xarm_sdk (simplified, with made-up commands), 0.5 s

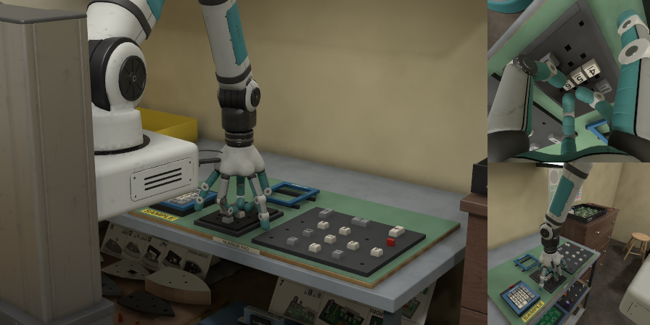R 504 137 38, 1 0 -100, 100 10 1, 21, tips 0 -19 132, 89 -29 145, 10 15 133, -11 15 134, -89 -29 145. Base. Camera -658 -990 640, 69 66 -29, 69 -72 0
arm.set_servo_cartesian([504.1, 137.1, 37.6, 179.6, 0.0, 95.6])
arm.set_gripper_position(110)
arm.move_thumb(0.0, -18.6, 132.2)
arm.move_index(89.4, -29.1, 145.2)
arm.move_middle(10.0, 14.8, 133.0)
arm.move_ring(-10.9, 14.8, 133.6)
arm.move_little(-89.3, -29.3, 144.7)
base.move(0.0, 0.0, 0.0)

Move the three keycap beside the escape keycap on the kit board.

arm.set_servo_cartesian([509.9, 92.2, 61.3, 180.0, 0.0, 108.4])
arm.set_gripper_position(108)
arm.move_thumb(0.0, -17.9, 132.7)
arm.move_index(110.9, -36.4, 130.6)
arm.move_middle(9.9, 15.1, 133.2)
arm.move_ring(-10.9, 14.8, 132.6)
arm.move_little(-111.7, -36.2, 129.7)
base.move(0.0, 0.2, 0.0)
